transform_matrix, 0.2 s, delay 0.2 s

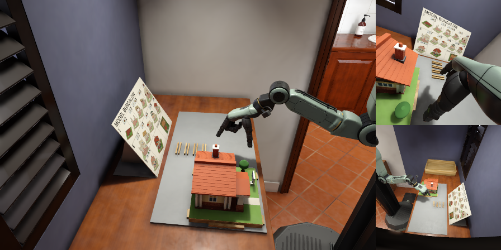R 525 38 142, 7 18 -98, 99 -17 4, 83, tips 19 -13 147, 19 125 148, 8 53 89, -13 48 80. Base. Camera 419 915 809, 27 -78 -57, -95 -32 -1
matrix: 0.158 0.985 0.067 0.525 0.970 -0.168 0.177 0.038 0.185 0.037 -0.982 0.142; gripper: 0.083; thumb: 0.019 -0.013 0.147; index: 0.019 0.125 0.148; middle: 0.008 0.053 0.089; ring: -0.013 0.048 0.080
base: 0.000 0.000 0.000

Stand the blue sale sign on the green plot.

matrix: -0.110 0.994 0.023 0.518 0.989 0.107 0.101 0.005 0.098 0.034 -0.995 0.130; middle: 0.007 0.053 0.089
